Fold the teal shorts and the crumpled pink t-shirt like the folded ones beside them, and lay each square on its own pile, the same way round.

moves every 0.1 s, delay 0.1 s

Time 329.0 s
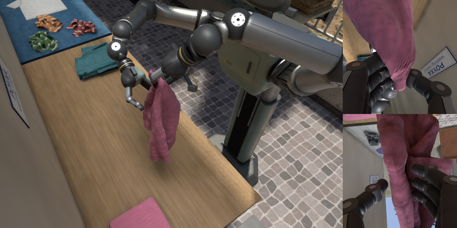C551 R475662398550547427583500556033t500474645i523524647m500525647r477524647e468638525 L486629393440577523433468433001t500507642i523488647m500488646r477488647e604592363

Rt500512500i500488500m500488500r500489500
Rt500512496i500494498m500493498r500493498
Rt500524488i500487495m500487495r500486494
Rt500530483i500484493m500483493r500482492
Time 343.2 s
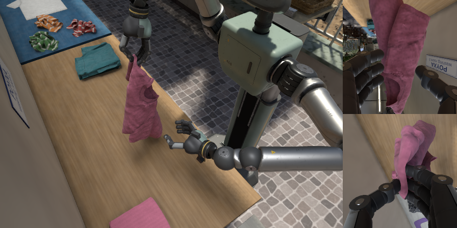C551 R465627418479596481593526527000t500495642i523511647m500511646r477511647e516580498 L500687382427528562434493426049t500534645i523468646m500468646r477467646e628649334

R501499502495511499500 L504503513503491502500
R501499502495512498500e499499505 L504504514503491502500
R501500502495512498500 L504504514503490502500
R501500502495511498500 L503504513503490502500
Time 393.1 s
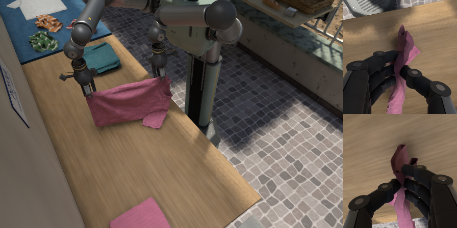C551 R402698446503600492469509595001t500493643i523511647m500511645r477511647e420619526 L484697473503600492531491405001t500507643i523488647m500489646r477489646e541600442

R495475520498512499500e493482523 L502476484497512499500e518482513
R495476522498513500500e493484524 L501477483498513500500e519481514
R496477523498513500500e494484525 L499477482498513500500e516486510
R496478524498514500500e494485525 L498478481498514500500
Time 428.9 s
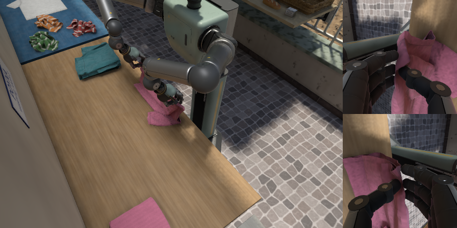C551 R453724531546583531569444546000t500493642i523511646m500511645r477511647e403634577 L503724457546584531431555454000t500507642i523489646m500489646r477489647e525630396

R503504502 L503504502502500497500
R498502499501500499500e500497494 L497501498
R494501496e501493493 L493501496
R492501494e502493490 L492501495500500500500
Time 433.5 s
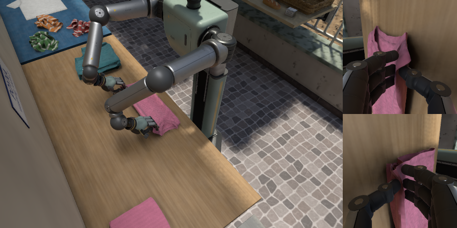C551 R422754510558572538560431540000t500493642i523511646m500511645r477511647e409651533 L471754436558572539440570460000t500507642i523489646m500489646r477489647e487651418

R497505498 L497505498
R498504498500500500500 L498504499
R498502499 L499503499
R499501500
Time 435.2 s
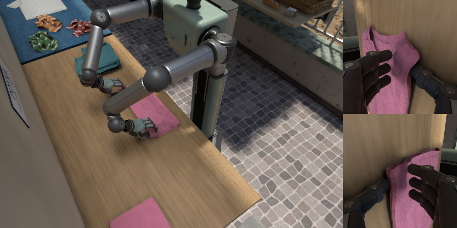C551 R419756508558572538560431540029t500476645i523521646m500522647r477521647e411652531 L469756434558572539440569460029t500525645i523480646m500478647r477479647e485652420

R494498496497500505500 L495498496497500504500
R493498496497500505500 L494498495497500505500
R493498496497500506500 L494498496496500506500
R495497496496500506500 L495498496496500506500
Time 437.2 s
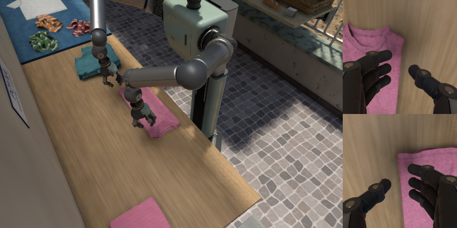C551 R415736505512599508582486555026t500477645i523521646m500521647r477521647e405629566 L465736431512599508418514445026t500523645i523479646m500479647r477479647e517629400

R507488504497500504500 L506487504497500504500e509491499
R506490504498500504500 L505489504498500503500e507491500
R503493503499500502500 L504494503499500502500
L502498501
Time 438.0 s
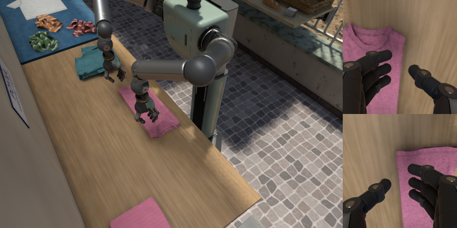C551 R417730507504600503583495555026t500477645i523521646m500521647r477521647e406625571 L467730433504600503417505445026t500523645i523479646m500479647r477479647e522625399

B482488520
B469479534
B459472545
B454468551
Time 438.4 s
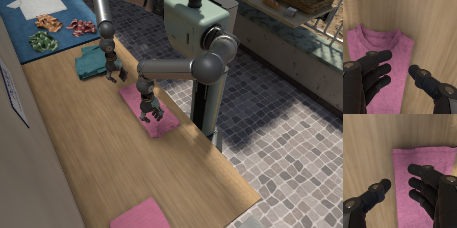C551 R422731507504600504580494560026t500477645i523521646m500521647r477521647e407625572 L475731436505600504420506440026t500523645i523479646m500479647r477479647e533625407

B453467551
B458470547
B467476538
B478485526
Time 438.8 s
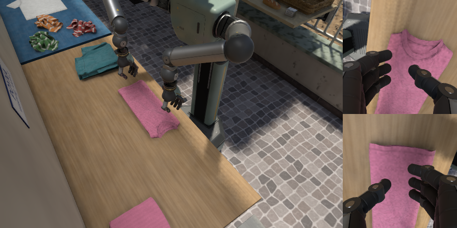C551 R437730516503600504569495572026t500477645i523521646m500521647r477521647e411625575 L501729455503600503431505428026t500523645i523479646m500479647r477479647e563625435

B490494512
hold
hold
hold
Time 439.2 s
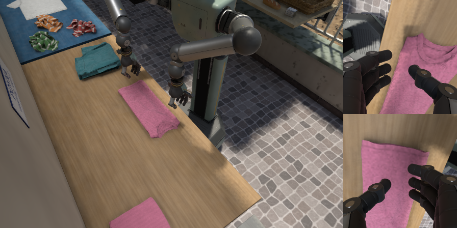C551 R439730517504600504566495575026t500477645i523521646m500521647r477521647e411625575 L505730457504600504434505425026t500523645i523479646m500479647r477479647e567625438

hold
hold
hold
hold
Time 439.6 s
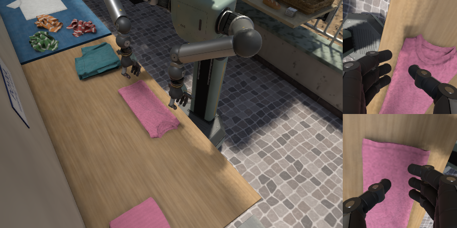C551 R439730517503600504566495575026t500477645i523521646m500521647r477521647e411625576 L505730457503600504434505425026t500523645i523479646m500479647r477479647e567625438

hold
hold
R499500496500497500500t500499500i500501500m500501500r500501500 L498500504500497500500t500501500i500499500m500499500r500499500
R497500491499494500500t500496500i500505500m500505500r500505500 L495500508499494501500t500504500i500495500m500496500r500495500
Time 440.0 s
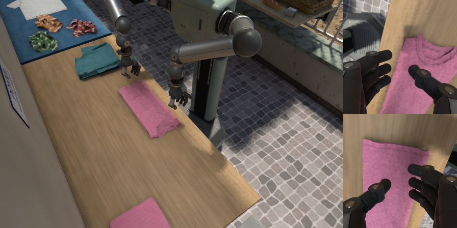C551 R439730516503600504566495575026t500477645i523521646m500521647r477521647e411625575 L505730457504600504434505425026t500523645i523479646m500479647r477479647e566625438

R496501488499492500500t500492500i500508500m500508500r500508500 L493501509499492501500t500508500i500492500m500492500r500492500
R495501486499491500500t500492500i500508500m500508500r500508500 L492501510499491501500t500508500i500492500m500492500r500492500
R495502483500490499500 L490502510499490501500
R495502482499489499500 L490502511499489501500
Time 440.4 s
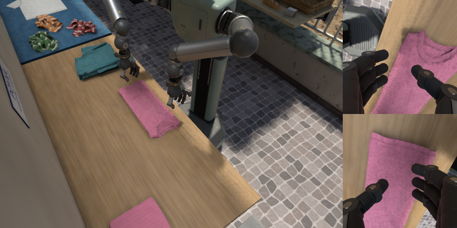C551 R437731511503600504558495582038t500471645i523527646m500528647r477527647e412625572 L502731460502600503442504418038t500528645i523473647m500473647r477473647e564626438

R495502481499488500500 L489502513499488501500
R495502481499487500500 L489503514499488502500
R496503480499486500500 L488503514499487502500
R497504479499486499500 L488504515499485502500
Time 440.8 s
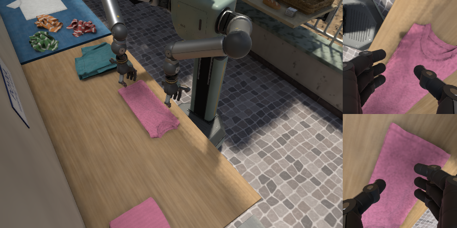C551 R434732501504600504539495592044t500468645i523530646m500530647r477530647e416626563 L496732466499600501460501409043t500531645i523470647m500470647r477470647e557628439

R498504479499486499500 L488504515499485502500
R500504480498485500500 L488504515498485502500e481503506
R503504482498484500500e511500480 L488505515498484501500e479503507
R505505483499484499500 L488505516499484502500e481505506
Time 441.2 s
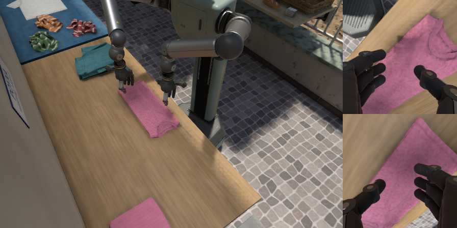C551 R433734493504600503521496598044t500468645i523530646m500530647r477530647e418627557 L491734471497600499479499402043t500531645i523470647m500470647r477470647e551629441

R507505484499484499500 L488505516499484502500
R510505485499484499500 L488505514499484502500
R510505486499484499500 L489506514500484501500
R510506486499485499500 L490506513501485502500
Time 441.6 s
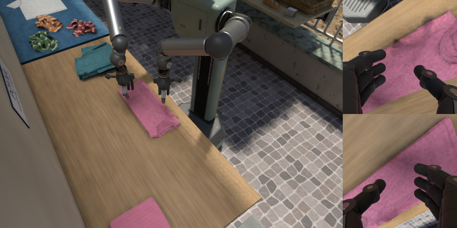C551 R436737485505600503496497600044t500468645i523530646m500530647r477530647e423627549 L485737477496600497503497400043t500531645i523470647m500470647r477470647e543632443

R510506487499485499500e508509485 L491506513501485502500
R511506488499485499500e506513486 L491506513500485501500
R511506489499486499500e507512486 L491507512500486501500
R510506489499487499500 L492507512500487502500
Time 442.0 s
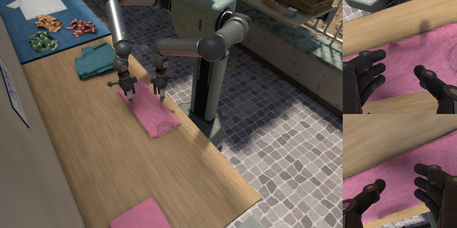C551 R441740479506600504473498596044t500468645i523530646m500530647r477530647e426631543 L481740483495600496526498404043t500531645i523470647m500470647r477470647e536635445

R510506490499488499500 L493506511500488502500
R510505491499489499500 L494505509500489501500
R509505493500490499500 L495504508501490501500
R509505494500491499500 L496504508501490501500
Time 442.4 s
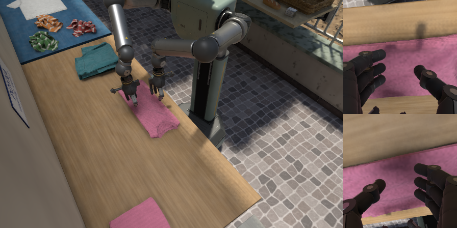C551 R445742475507600504456499590044t500468645i523530646m500530647r477530647e430633538 L477743487493600495544499410043t500531645i523470647m500470647r477470647e531639448

R508504494499492500500 L497504507500491501500
R506503496499493500500 L497504505500494501500
R504501499 L498502504500497500500
L500500502
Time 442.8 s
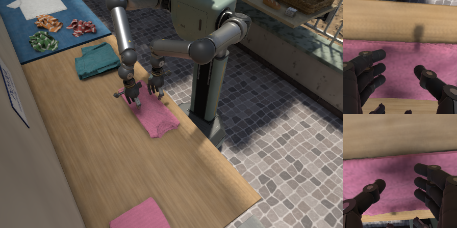C551 R448745472507600504445500583044t500468645i523530646m500530647r477530647e433634534 L475745489493600495555500417043t500531645i523470647m500470647r477470647e529641449

R501499501500500500500
hold
R501500501
R501503501 L500502501
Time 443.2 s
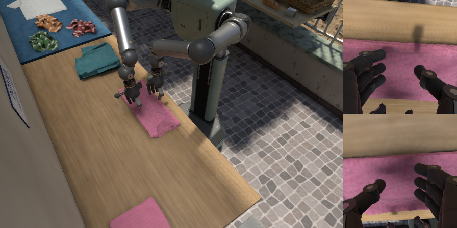C551 R448745472507600505444500583044t500468645i523530646m500530647r477530647e433634534 L475745490493600495556500417043t500531645i523470647m500470647r477470647e528642449

R500506500 L500506501
R500508500 L500509501
R500510501e499512497 L500511500
R500512501e497516498 L500512500
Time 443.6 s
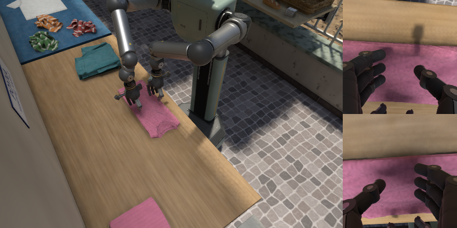C551 R448748472507600505444500583044t500468645i523530646m500530647r477530647e433636533 L475748490493600495556500417043t500531645i523470647m500470647r477470647e528643449

R500514501e498517497 L500513500
R500514501 L500514501
R501513501 L500514501
R501513501 L500513501e496507502
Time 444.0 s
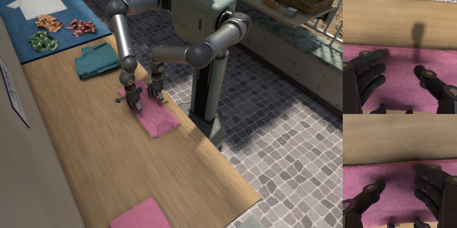C551 R448754472507600505444500583044t500468645i523530646m500530647r477530647e432642533 L474754490493600495556500417043t500531645i523470647m500470647r477470647e526647449

R500511501 L500511500
R500509501 L500509500
R500507501 L501507501
R500504501 L501504501
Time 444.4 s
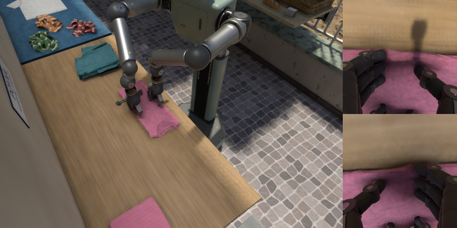C551 R448759472507600505444500583044t500468645i523530646m500530647r477530647e433645532 L474759490493600495556500417043t500531645i523471646m500470646r477470647e525650450

L501504500
Lt500500499
Li500498501
Rt500502500i500499501m500498500r500498500 Lt500498500i500500501m500501501r500502500
Rt500506500i500496501m500495500r500495500 Lt500494500i500504501m500505500r500505500
Rt500509500i500492501m500491500r500491500 Lt500491500i500508501m500508500r500509500
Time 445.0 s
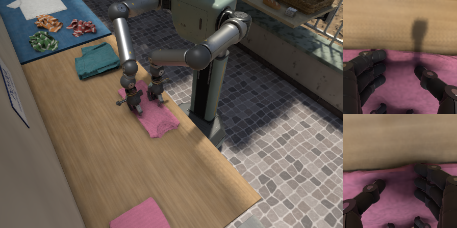C551 R448759472507600505444500583044t500468645i523529646m500530647r477530647e433645531 L474759490493600496556500417043t500532645i523471646m500471646r477470647e525651450

Rt500512500i500489500m500489500r500489500 Lt500488500i500510500m500511500r500511500
Rt500513500i500488500m500488500r500488500 Lt500488500i500512500m500512500r500512500
Rt500512500i500488500m500489500r500493500 Lt500488500i500511500m500511500r500511500
Rt500506500i500496500m500495500r500494500 Lt500489496i500505499m500506498r500507498
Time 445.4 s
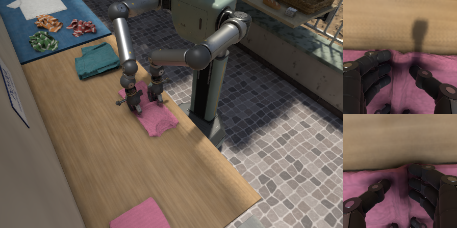C551 R448759472507600505444500583020t500480645i523519646m500518647r477517647e433645531 L474759490493600496556501417021t500521645i523482646m500482646r477482647e525651450

Rt500505500i500496500m500495500r500496500 Lt500477489i500511496m500512496r500513495
Rt500507498m500497499r500496499 Lt500469482i500516493m500517493r500518492
Rt500518492i500491497m500491497r500491496 Lt500475486i500514495r500515494
Rt500526486i500487495m500486494r500486494 Lt500479488
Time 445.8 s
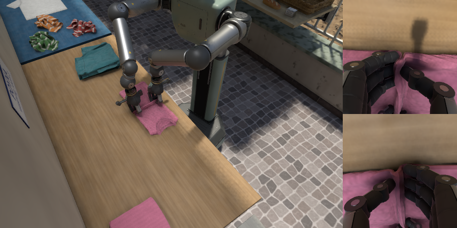C551 R448759471507600504444500583011t500485645i523514646m500514646r477513647e433645531 L474759490493600496556500417004t500508641i523491643m500487645r477492644e525651450

Rt500519490i500490497m500489496r500490496 Lm500515495
Rt500514493i500495499m500491497r500494498 Lt500481489i500507497r500509496
Rt500511495i500498500m500492498r500497499 Lt500482490i500506498m500514496r500508497
Rt500509496i500499500m500493499r500498500 Lt500483491i500505498m500513496
Rt500507497i500501500m500494499r500499500 Lr500507497
Rt500506498m500495499r500499500 Lt500484492i500505498
Rt500505498i500502501r500499500 Lt500485493i500504499m500512497
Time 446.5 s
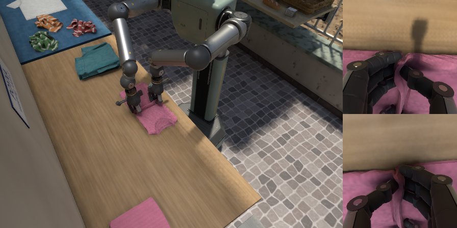C551 R448759472507600505444500583005t500490643i523508644m500513646r477508645e433645531 L474759490493600495556500417004t500508641i523493643m500487645r477494644e525651450

Rt500504499m500496500r500500501 Lr500506498
Rt500503499m500497500 Lt500486493m500511497
Rt500502499i500501501r500501500 Lt500487494i500504499
Rt500502500 Lt500489495i500503499m500510497r500505498
Rt500501500i500502501m500498500r500501500 Lt500490495i500502499r500504498
Rt500501500 Lt500491496i500502500m500509498r500504499
Rt500499500 Lt500492497i500501500m500508498r500503499
Ri500503501r500501500
Rm500499500 Lt500493498i500501500r500503499
Lt500494499i500496502m500511497r500496501
Rt500501500i500501501m500498500 Lt500487495m500517492
Rt500503499r500499500
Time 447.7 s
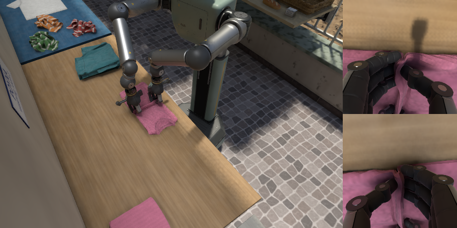C551 R448759472507600505444500583007t500488644i523510646m500513646r477511646e433645531 L474759490493600495556500417004t500509643i523491645m500487646r477491646e525651450

Rm500497500r500498500 Lr500499501
Ri500501500
Rr500499500
Rt500502500m500498500
Rt500501500i500502501
Rm500499500r500501500
hold
Rt500500501
hold
Ri500502501
Rt500509497i500501501m500490497
Rt500515493m500484493
